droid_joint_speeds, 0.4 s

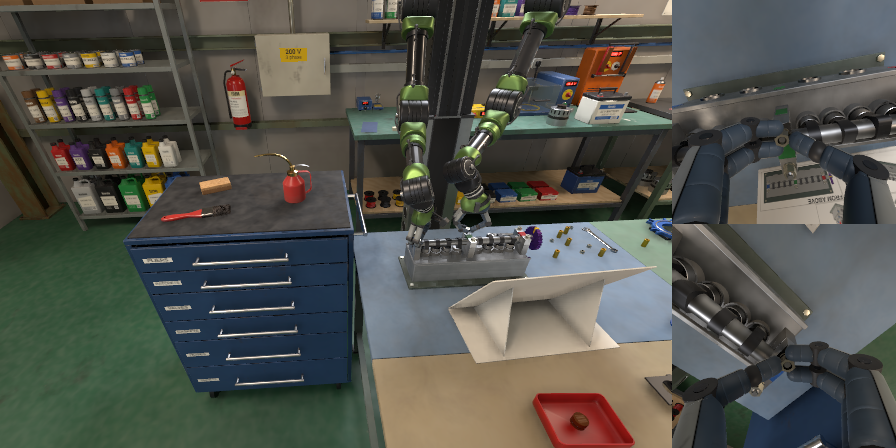R joints 10 24 52 21 -111 33, 535 -266 155, 0 -1 -100, 75 -66 1, 3, tips 0 -10 129, 12 10 130, -12 9 130. L joints -43 29 44 -35 -94 -58, 489 -81 157, 0 0 -100, 26 97 0, 4, tips 0 13 130, 12 -9 131, -12 -7 131. Torso joints 841. Base. Camera 1371 -577 802, -83 4 -56, 6 100 -2

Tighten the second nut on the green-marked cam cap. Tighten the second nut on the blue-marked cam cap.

[0.12, -0.39, 0.56, 0.59, 0.97, 1.76, 1.00, 0.000, 0.004, -0.002, 0.000, -0.003, -0.001, 0.000, -0.002, -0.001, 0.04, -0.44, 0.68, -0.01, 1.14, -1.79, 1.00, 0.000, -0.017, -0.013, 0.000, 0.013, -0.008, 0.000, 0.012, -0.007, 0.000, 0.000, 0.000, 0.000]
